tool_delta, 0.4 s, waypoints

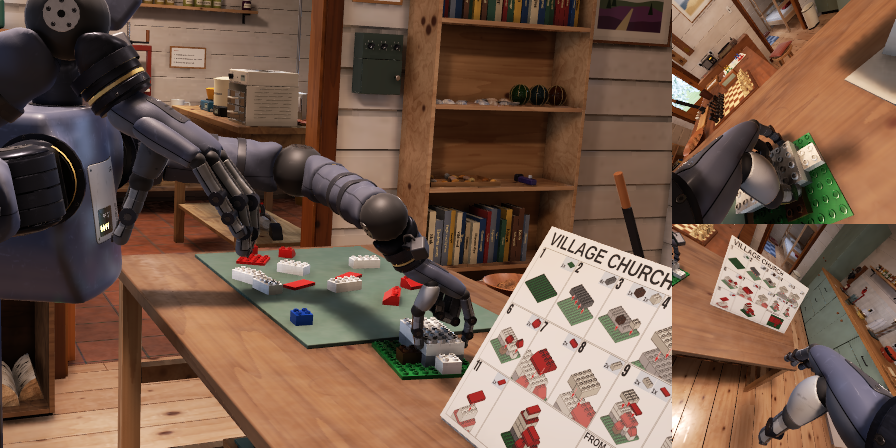R -134 187 851, 0 100 0, 100 0 -2, 96, tips 15 -12 123, 21 106 124, 4 106 125, -13 107 122, -28 104 102. L 190 450 1391, 0 100 -1, -95 -1 -30, 39, tips 14 -11 124, 18 -85 125, 6 -45 63, -10 -43 56, -22 -42 51. Base. Camera 1295, 1 19 98, 100 -5 0

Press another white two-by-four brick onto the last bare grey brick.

R500500500 L472503472501500490514t501514499i500488500m500501505r500500503l500502504 B500500500
